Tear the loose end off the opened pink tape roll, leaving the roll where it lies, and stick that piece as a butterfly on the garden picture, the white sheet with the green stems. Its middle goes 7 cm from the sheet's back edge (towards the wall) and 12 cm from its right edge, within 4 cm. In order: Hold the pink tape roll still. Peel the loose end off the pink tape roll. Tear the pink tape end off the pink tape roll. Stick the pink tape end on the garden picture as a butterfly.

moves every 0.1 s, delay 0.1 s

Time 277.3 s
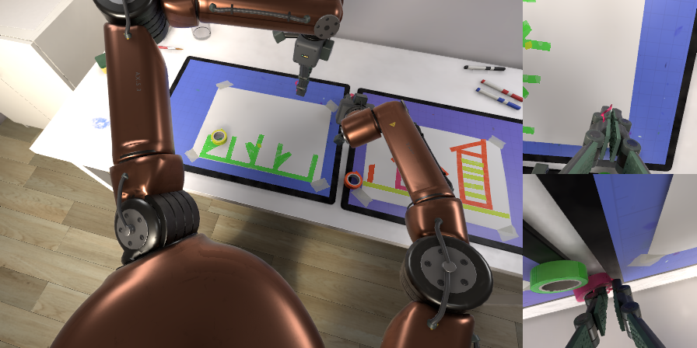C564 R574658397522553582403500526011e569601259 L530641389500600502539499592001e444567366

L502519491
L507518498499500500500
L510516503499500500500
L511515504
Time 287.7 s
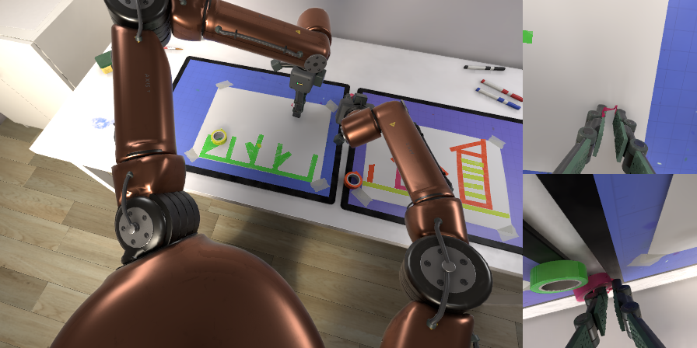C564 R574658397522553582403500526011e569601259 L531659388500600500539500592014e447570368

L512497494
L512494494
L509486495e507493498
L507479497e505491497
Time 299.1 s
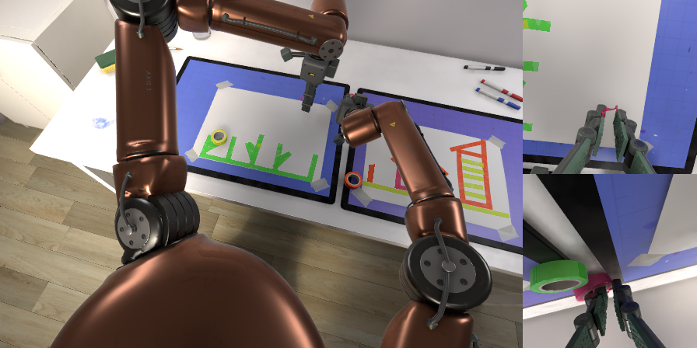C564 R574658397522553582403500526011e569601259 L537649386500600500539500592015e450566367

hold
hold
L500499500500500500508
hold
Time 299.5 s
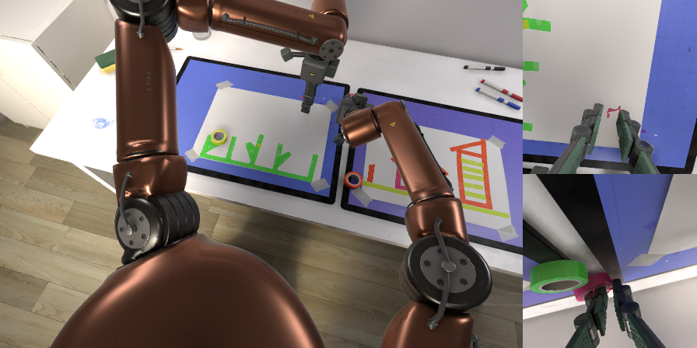C564 R574658397522553582403500526011e569601259 L537649386500600500539500592027e450566367

L501497502501501500500
L505492511502504500500
L512487523503508500500
L523484535504513500500
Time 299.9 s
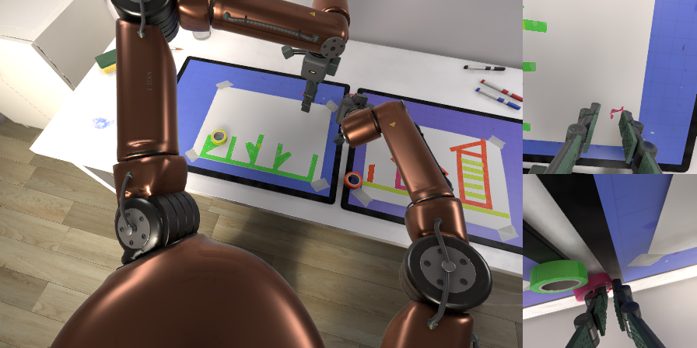C564 R574658397522553582403500526011e569601259 L538647389500600501543498590032e452565367

L533484540505516500500e541492497
R501499499 L543484540507518501500
R503498498 L550487535507518501500
R505498498 L555491528508518501500
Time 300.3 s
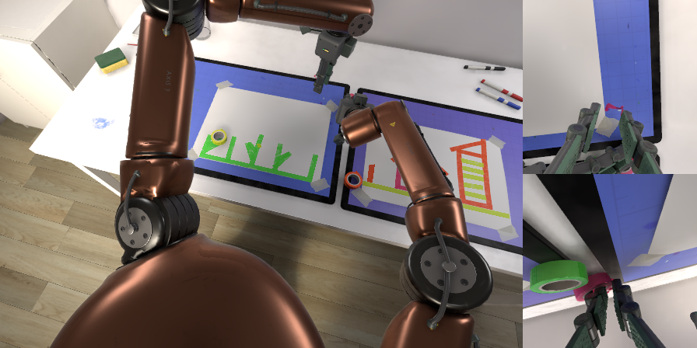C564 R574658397522553582403500525011e569601259 L552641403500600507561494579032e469563365

R506499498 L559495521508518501500
L562499511508519501500e561509486
R502501499500500500510 L563503503508519502500e563511482
R502501499500500500507 L562507493508519502500e556512480
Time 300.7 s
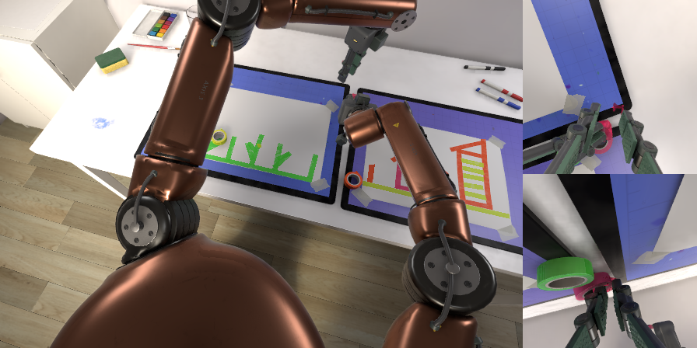C564 R575658397522553582403500525010e570601259 L571640409501599514576490564032e486566363

R501501499500500500513 L556509485508518502500e547512481
L544509481506515502500e534509484
L531507482505512501500e522505489
L517505488
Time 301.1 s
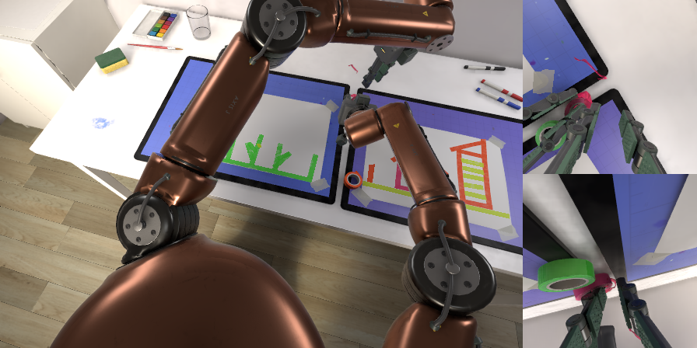C564 R576658397522553582403500525024e570601259 L590644404501597523589489545032e507571355

hold
hold
hold
hold
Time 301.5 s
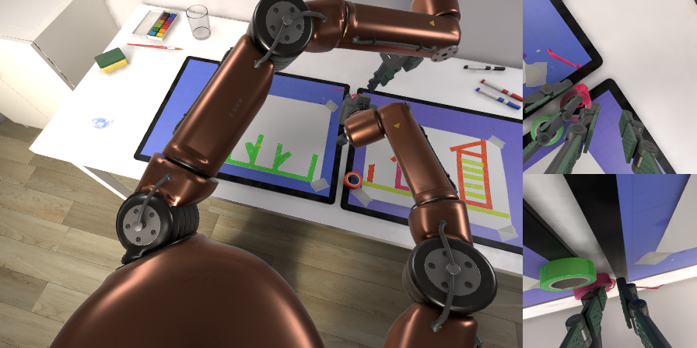C564 R576658397522553582403500526024e570601259 L592644403502597524590488543032e508571354

hold
hold
hold
hold
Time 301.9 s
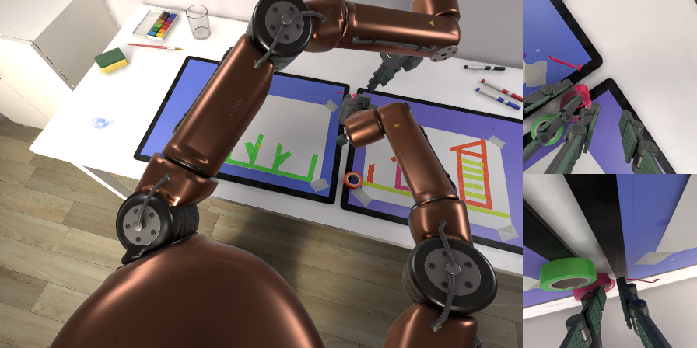C564 R576658397522553582403500525024e570601259 L592644403502597524590488543032e508571355

hold
hold
L500502499500503502500
L501505497499507504500
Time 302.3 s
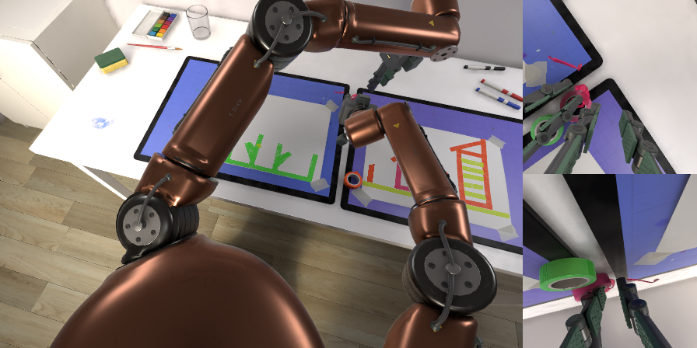C564 R576658397522553582403500525024e570601259 L592644403502597524590488543032e508571355

L502510495498511506500
L502512494498514507500
L502513493498515507500
L502511494498514507500
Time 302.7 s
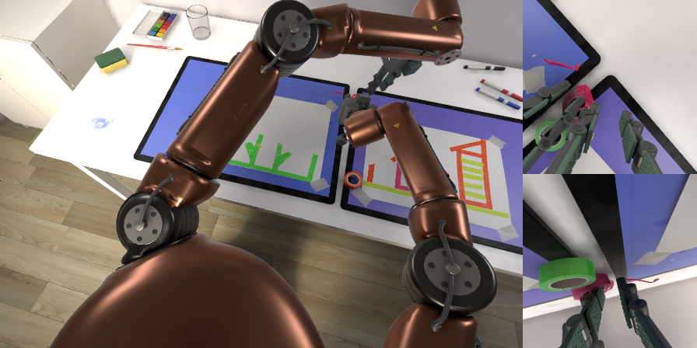C564 R576658397522553582403500525024e570601259 L593649401498598521596496527032e512575353

L502510496498510505500
L501508497499506503500
L500509499
R500500499500500500497 L500509499
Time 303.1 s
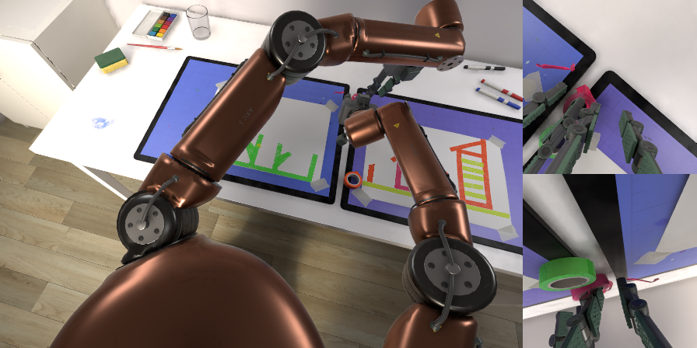C564 R576658397522553582403500525024e570601259 L593652400495598520598502518032e514578352

L500510499
R500499499 L500509499e503502500
R498495497 L500508500
R497491495 L500504500
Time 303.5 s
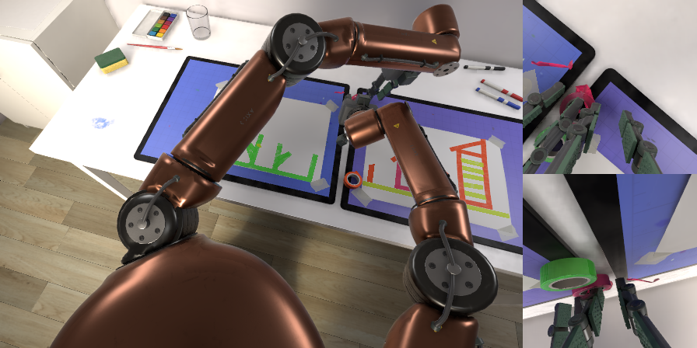C564 R576658397522553582403500525022e570601259 L594655399495598520598502518032e514579353

R497487492
R496486491
R495483485 L499503500500500500500
R492481479
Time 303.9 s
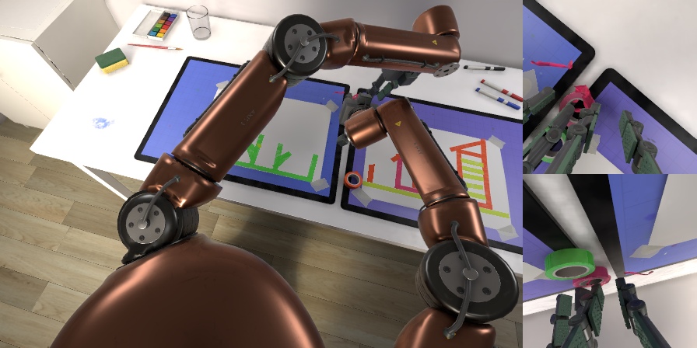C564 R574653393522553582403500525022e573594256 L594655400495598520598502518032e515579353

R491478473
R490479472 L500502500
R491481474 L500497500
R493485479 L500490501
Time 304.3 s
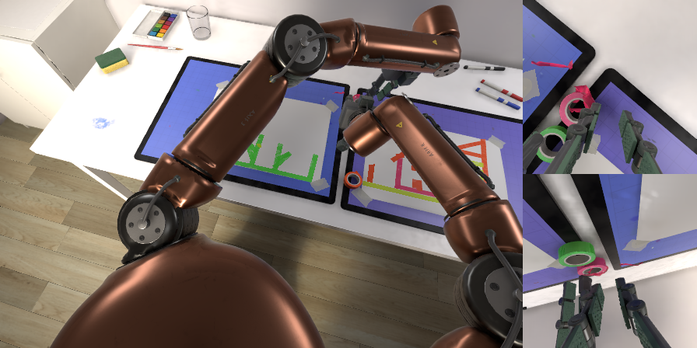C564 R572646385522552582403500525022e578585251 L594655400494598520598502518032e515579352

R495490487 L499482502
R497494494 L498476503
L497475504
L497477505
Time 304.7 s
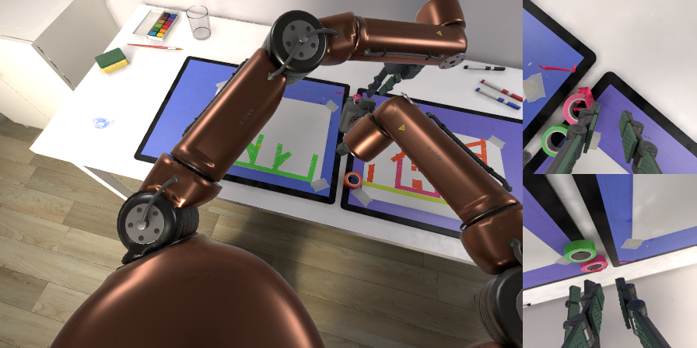C564 R570643380522553582403500525022e580579247 L593648400495598520598502518032e514576352

L498484503
L499491501
hold
hold
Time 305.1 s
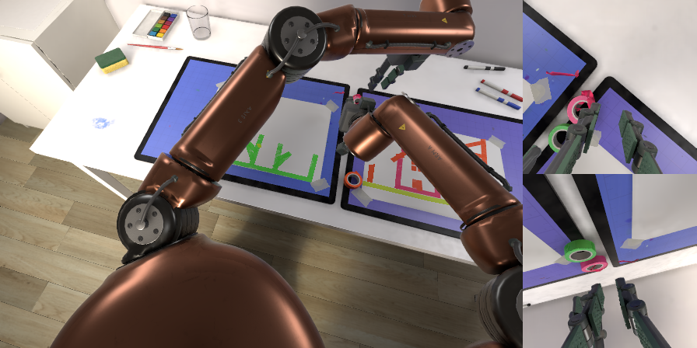C564 R570643380522553582403500525022e580579247 L593644401495598520598502518032e514575352

hold
hold
hold
hold
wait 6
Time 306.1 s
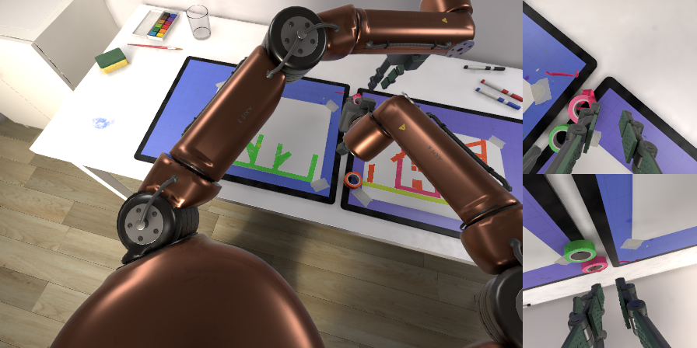C564 R570643380522553582403500525022e580579247 L593644401495598520598502518032e514575352

hold
hold
hold
L497499500500496499500e500496500
L495499501500491498500
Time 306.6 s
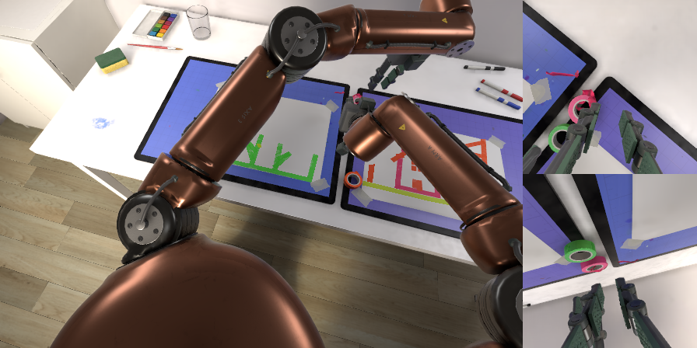C564 R570643380522553582403500525022e580579247 L592644401495598520598502519032e514575352

L492498502499486497500
L490498502499482496497
L489499502498480496500
L489499502498479496500
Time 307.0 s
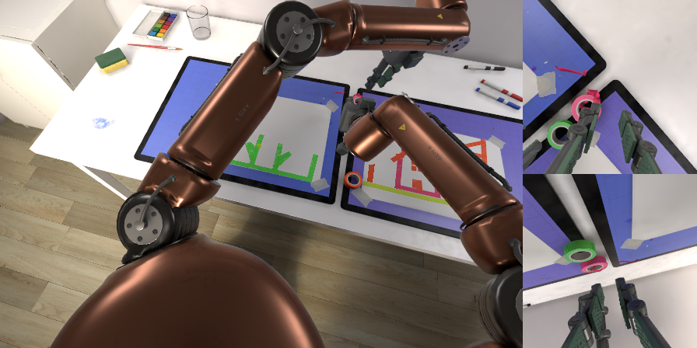C564 R570643380522553582403500525022e580579247 L589644402495598518592498539029e511573353

L489499502498479496500
L488499502499479496500e490493505
L488500502499479496500e488493505
L489500502499479496500e490493504
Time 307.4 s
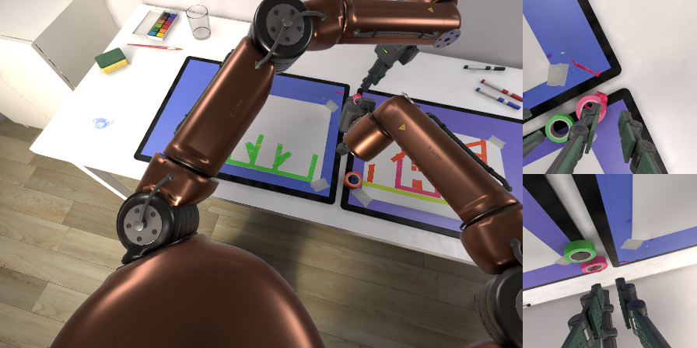C564 R570643380522553582403500525022e580579247 L586644403496599515581495559029e508572355

L489500502498479496497
L489501502498479497500
L488501503498479497500
L488501502498479497500
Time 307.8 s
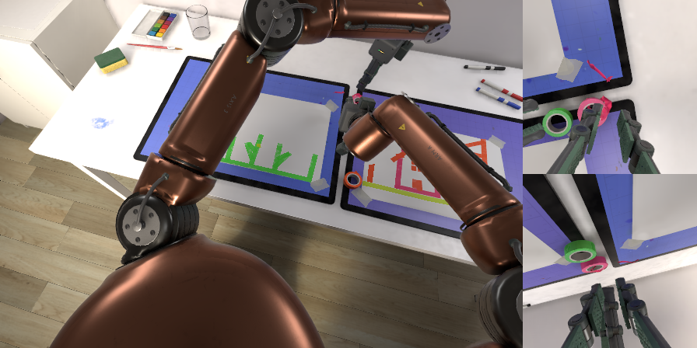C564 R570643380522553582403500525022e580579247 L581644404497599511559493580026e503570357

L489501502498478497500
L489502502498478497500
L489503503498479498500e493497502
L488503503498479498497e491496502
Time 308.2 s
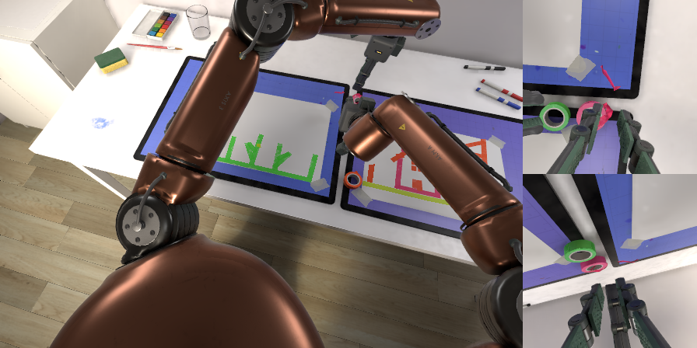C564 R570643380522553582403500525022e580579247 L578645405498600509538493592026e500569358

L489503502498479498500e493496502
L489504501498479498496
L489505502498479498500
L488505503498479498500
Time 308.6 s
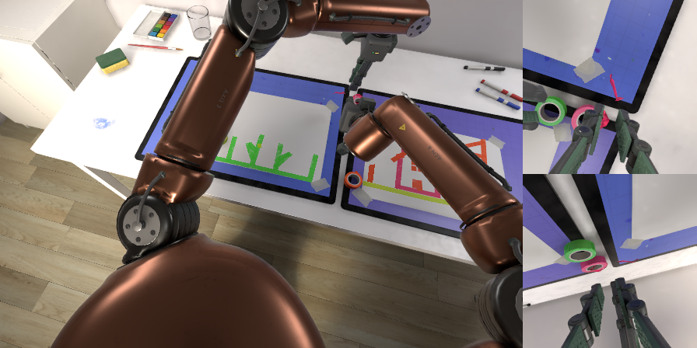C564 R570644381522553582403500525022e580580248 L574647406498600506513494599021e498569360

L488505503497479498500
L489504502497479499500
L489505502497479499500e495499502
L490505502498480499500
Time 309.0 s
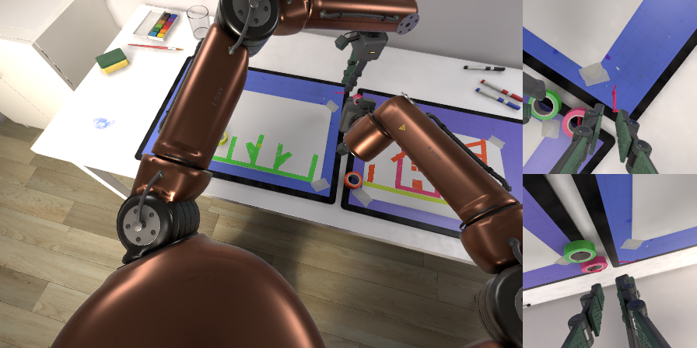C564 R570643380522553582403500525022e580580248 L570649407499600502483498598021e494569361

L491505501499483499500
L493502501499488500500
L496501500499493500500
hold
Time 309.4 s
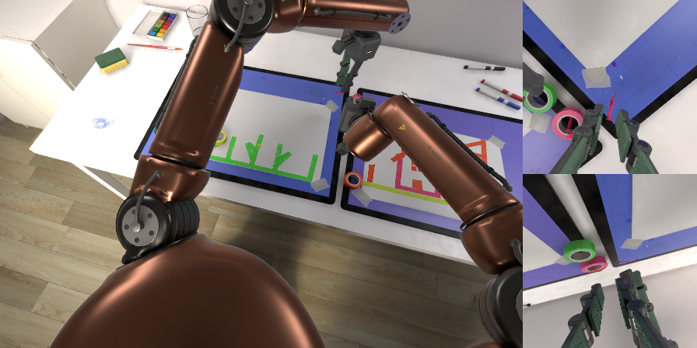C564 R570643380522553582403500525022e580579247 L567650408500600500467500594021e491568362

hold
hold
hold
L500504499
L500510500
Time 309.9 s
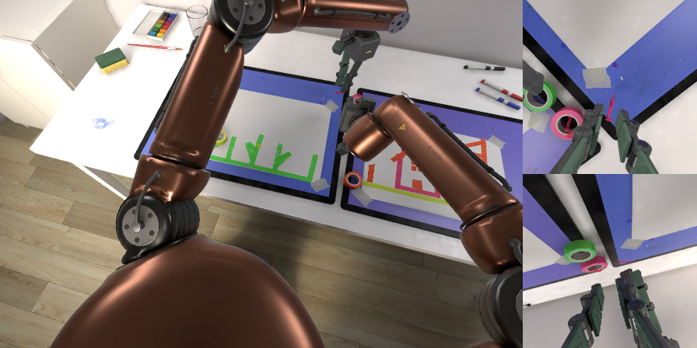C564 R570643380522553582403500525022e580579247 L567650408500600500465500594021e491568362

L499515500
L500516500
L500515499
L500513499
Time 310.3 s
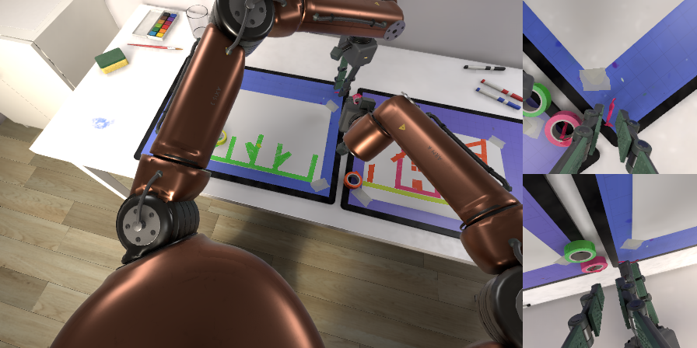C564 R570643380522553582403500525022e580579247 L567656408500600500465500594021e492571363

L500509499
hold
hold
L499499500500500500489
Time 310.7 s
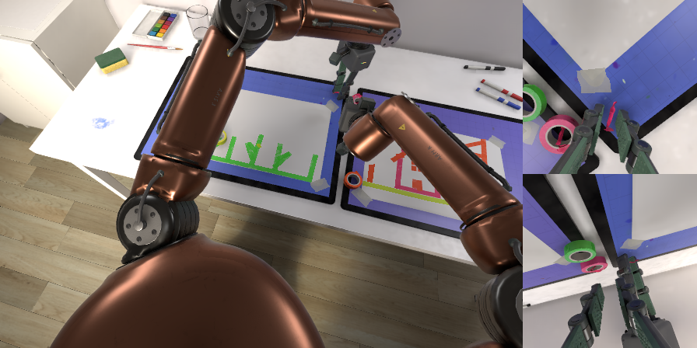C564 R570643380522553582403500525022e580579247 L567659407500600500465500594021e492572363

hold
hold
L500499499
L500499499500500500490e500498498
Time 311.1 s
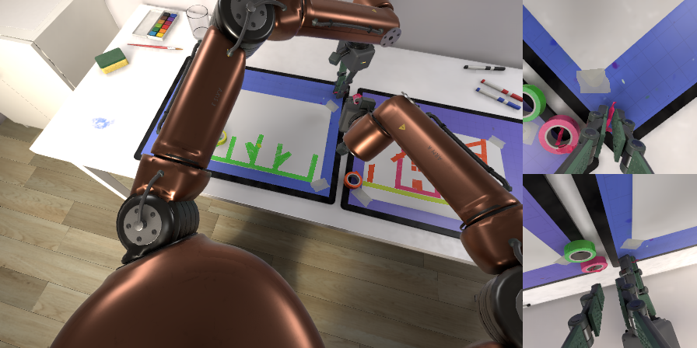C564 R570643380522553582403500525022e580579247 L566659408500600500465500594010e492572363

Le503497498
hold
L500500500
hold
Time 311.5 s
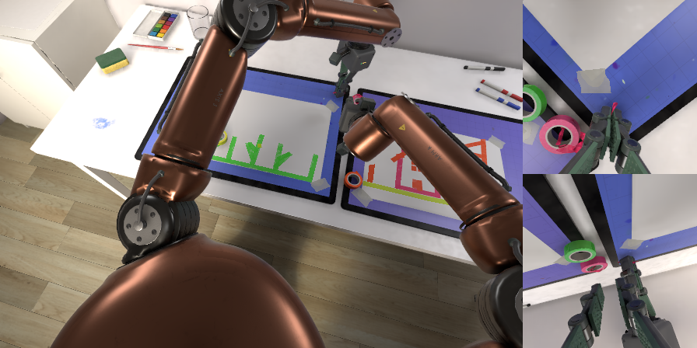C564 R570644380522553582403500525022e580579247 L567659408500600500465500594001e492571363

hold
hold
hold
L500499499
L500494499
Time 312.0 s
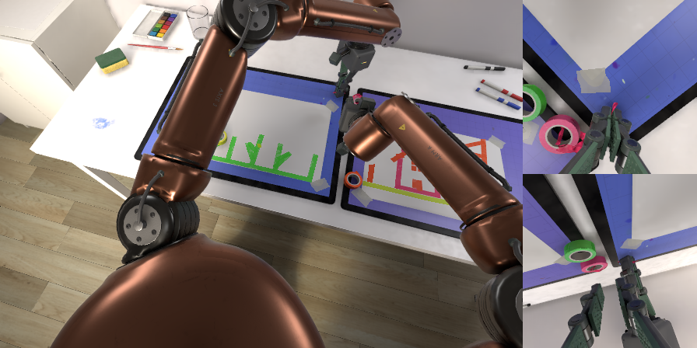C564 R570643380522553582403500525022e580579247 L567659408500600500465500594001e492571363

L499488499
L498483499
L496480498
L494478498
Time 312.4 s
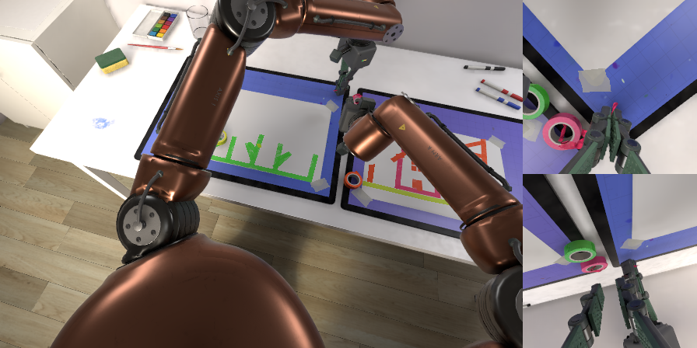C564 R570643380522553582403500525022e580579247 L566656408500600500465500594001e492570363

L493478497
L495484498
hold
hold
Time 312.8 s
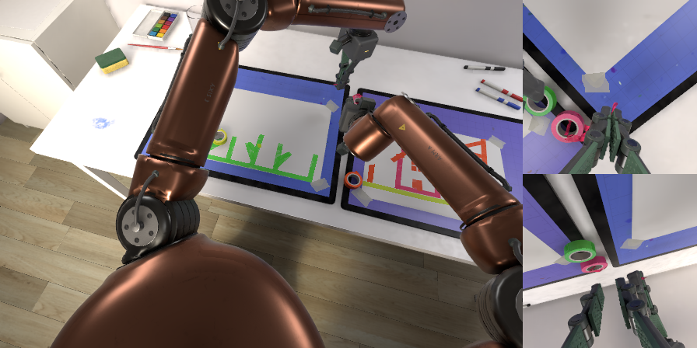C564 R570643380522553582403500525022e580579247 L565649407500600500465500594001e488567362

hold
hold
L487497496
L474494492e469488504
